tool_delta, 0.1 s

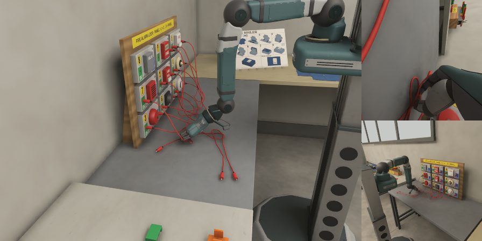R -11 627 1082, -56 67 48, -63 2 -78, 2, tips 15 34 122, 17 60 123, 6 43 70. Base. Camera 1442, -2 45 89, 100 4 0

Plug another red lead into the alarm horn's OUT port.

R490499487500500500503t500497501i499502501m500500498 B500500500
